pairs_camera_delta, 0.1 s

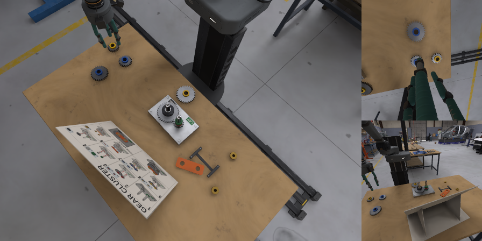R -312 -358 947, -3 32 95, -96 -26 5, 57. Base. Camera 953, 3 -33 -94

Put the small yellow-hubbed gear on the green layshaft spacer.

position x=-18 y=-26 z=+37 rotation rx=+0.2 ry=-1.5 rz=-4.3 grip=-11 | base forward=+0 left=+0 turn_left=+0.0
